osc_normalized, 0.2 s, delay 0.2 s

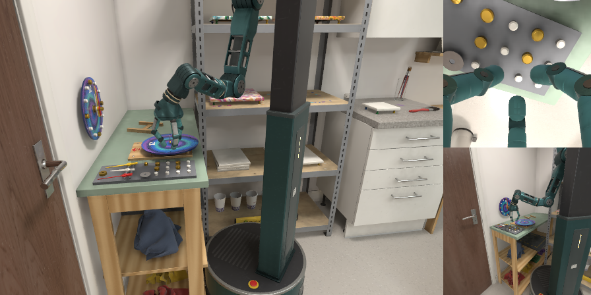R 176 394 969, 0 0 -100, -88 -48 0, 31, tips 0 -24 152, 21 12 152, -21 12 152. Base. Camera -448 1109 1330, 47 -80 -38, -86 -50 0

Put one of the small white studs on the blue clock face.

[-0.173, -0.012, -0.177, -0.001, 0.001, -0.156, 0.46, 0.000, 0.032, -0.014, -0.037, -0.021, -0.002, 0.037, -0.024, -0.003, 0.000, 0.000, 0.000]
